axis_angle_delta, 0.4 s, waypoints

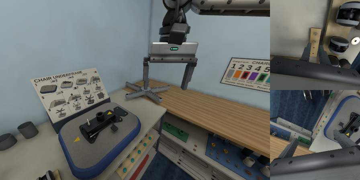R 395 -84 432, 0 0 -100, 0 100 0, 110. L 188 535 79, 0 0 -100, -71 -70 0, 25. Base. Head 2 27. Camera 131 3 549, 89 3 -46, 3 -100 0

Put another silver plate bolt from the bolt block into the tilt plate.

left position: 0.1 0.0 -3.6
